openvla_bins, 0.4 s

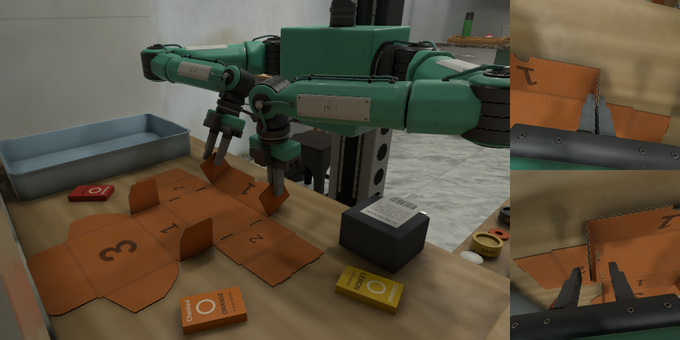R -112 -31 918, -32 94 10, 66 30 -69, 40. L 48 43 774, 7 89 46, 66 30 -69, 2. Base. Camera 423, -2 -91 -41

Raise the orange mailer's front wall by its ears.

128 128 129 127 127 127 93 115 131 117 171 147 83 0 128 128 128
